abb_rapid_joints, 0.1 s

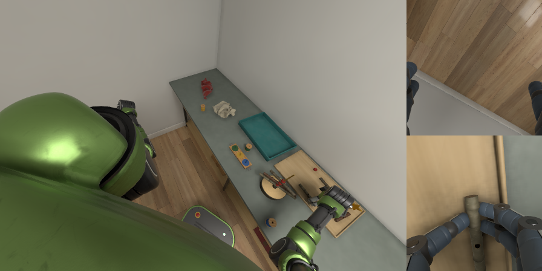R joints 23 9 86 -10 -58 -164, 540 -427 25, -3 2 -100, -81 59 3, 9, tips 0 -13 144, 12 12 147, -12 13 146. L joints 62 32 62 -37 -111 -71, 283 730 93, 0 0 -100, -100 0 0, 126, tips 0 75 145, 12 -74 147, -12 -74 147. Torso joints 681. Base. Camera 94 40 876, 48 30 -83, 53 -85 0
T_ROB_R: MoveAbsJ [22.7,9.2,85.7,-9.6,-57.8,-164.4], vmax, fine, tool0;
T_ROB_R: g_MoveTo 8.6;
T_ROB_R: Set_thumb [0.0,-13.3,144.4];
T_ROB_R: Set_index [11.5,12.2,146.6];
T_ROB_R: Set_middle [-11.5,12.6,146.2];
T_ROB_L: MoveAbsJ [61.9,32.4,62.4,-37.5,-111.5,-70.8], vmax, fine, tool0;
T_ROB_L: g_MoveTo 126.1;
T_ROB_L: Set_thumb [0.0,75.2,145.4];
T_ROB_L: Set_index [11.5,-74.1,146.5];
T_ROB_L: Set_middle [-11.5,-74.1,146.5];
Set_torso [681.4];
Set_base [0.0,0.0,0.0];

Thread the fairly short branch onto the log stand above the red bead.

T_ROB_R: MoveAbsJ [22.5,9.0,89.5,-9.4,-61.4,-165.0], vmax, fine, tool0;
T_ROB_R: g_MoveTo 0.0;
T_ROB_R: Set_thumb [0.0,0.8,138.0];
T_ROB_R: Set_index [11.5,-0.3,141.5];
T_ROB_R: Set_middle [-11.5,0.3,141.0];
